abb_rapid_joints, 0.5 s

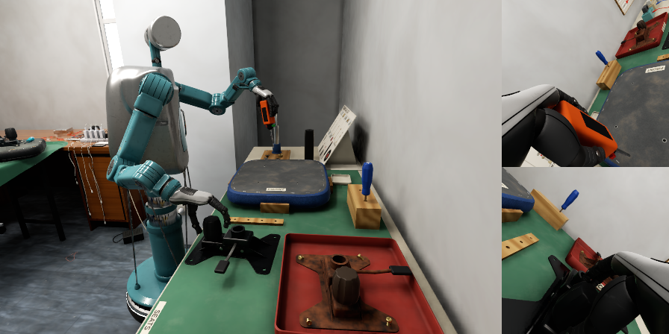R joints -23 4 74 113 65 -58 -39, 190 -607 80, 30 -17 -94, 83 -45 35, 76, tips 15 1 124, 24 92 126, 6 92 125. L joints 71 9 -49 94 55 -78 6, 526 -61 292, 9 -15 -98, -52 84 -17, 36, tips 16 -22 124, 21 -73 126, 4 -74 125. Torso joints 298. Base. Camera 140 -1341 492, 21 92 -32, 97 -24 -5
T_ROB_R: MoveAbsJ [-22.7,4.3,74.3,113.1,65.0,-58.2,-39.3], vmax, fine, tool0;
T_ROB_R: g_MoveTo 76.2;
T_ROB_R: Set_thumb [15.4,1.2,124.4];
T_ROB_R: Set_index [23.6,92.2,125.6];
T_ROB_R: Set_middle [6.2,92.4,125.3];
T_ROB_L: MoveAbsJ [71.2,9.5,-48.6,94.2,55.2,-77.8,6.4], vmax, fine, tool0;
T_ROB_L: g_MoveTo 36.0;
T_ROB_L: Set_thumb [15.7,-22.1,124.2];
T_ROB_L: Set_index [21.2,-72.6,125.7];
T_ROB_L: Set_middle [4.5,-73.6,125.1];
Set_torso [298.4];
Set_base [0.0,0.0,0.0];

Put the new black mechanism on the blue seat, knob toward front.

T_ROB_R: MoveAbsJ [-22.3,3.8,73.6,111.3,65.3,-56.9,-41.3], vmax, fine, tool0;
T_ROB_R: g_MoveTo 69.7;
T_ROB_R: Set_thumb [15.4,6.2,124.4];
T_ROB_R: Set_index [23.6,88.2,125.6];
T_ROB_R: Set_middle [6.2,87.4,125.3];
T_ROB_L: MoveAbsJ [71.3,9.5,-48.6,94.2,55.3,-77.9,6.4], vmax, fine, tool0;
T_ROB_L: g_MoveTo 21.1;
T_ROB_L: Set_thumb [19.1,-52.2,114.2];
T_ROB_L: Set_index [20.3,-50.3,119.4];
T_ROB_L: Set_middle [4.5,-65.9,122.7];
Set_base [-0.1,-0.2,0.0];
